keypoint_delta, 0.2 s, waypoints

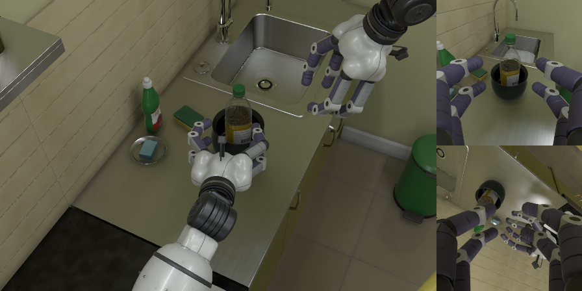R 239 872 883, -35 92 16, 10 21 -97, 51, tips 29 -38 235, 29 38 234, -29 38 234, -29 -39 235. L 16 1045 895, 14 29 95, 99 -1 -14, 106, tips 29 66 235, 29 -66 234, -29 -66 235, -29 65 235. Camera 1302, -1 77 64, 100 2 0

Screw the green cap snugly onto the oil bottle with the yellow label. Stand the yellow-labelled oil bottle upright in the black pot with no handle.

R500500500501501496500499505t499500500i500501500m500500500r500500499 L498497497497500499506500499t500500500i500500500m500500500r500500500
